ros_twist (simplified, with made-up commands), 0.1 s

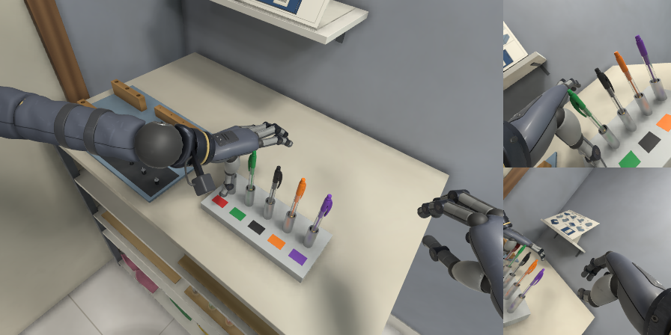R 532 -258 243, 55 49 -68, 50 46 73, 22, tips 15 28 125, 23 66 125, 7 66 126, -10 40 66, -21 39 60. L 577 37 100, 40 -23 -89, -85 28 -45, 96, tips 15 36 106, 21 -130 107, 4 -131 108, -12 -131 104, -30 -123 86. Base. Camera 214 -183 553, 58 38 -72, 61 -79 8

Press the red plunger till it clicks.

right_twist: {linear: {x: 0.000, y: 0.000, z: 0.000}, angular: {x: 0.00, y: 0.00, z: 0.00}}
right_gripper: {position: 0.022}
right_thumb: {thumb_x: 0.000, thumb_y: 0.000, thumb_z: 0.000}
right_index: {index_x: 0.000, index_y: 0.000, index_z: 0.000}
right_middle: {middle_x: 0.000, middle_y: 0.000, middle_z: 0.000}
right_ring: {ring_x: 0.000, ring_y: 0.000, ring_z: 0.000}
right_little: {little_x: 0.000, little_y: 0.000, little_z: 0.000}
left_twist: {linear: {x: -0.003, y: -0.001, z: 0.042}, angular: {x: 0.00, y: 0.00, z: 0.00}}
left_gripper: {position: 0.096}
left_thumb: {thumb_x: 0.000, thumb_y: 0.000, thumb_z: 0.000}
left_index: {index_x: 0.000, index_y: 0.000, index_z: 0.000}
left_middle: {middle_x: 0.000, middle_y: 0.000, middle_z: 0.000}
left_ring: {ring_x: 0.000, ring_y: 0.000, ring_z: 0.000}
left_little: {little_x: 0.000, little_y: 0.000, little_z: 0.000}
cmd_vel: {linear: {x: 0.000, y: 0.000}, angular: {z: 0.00}}
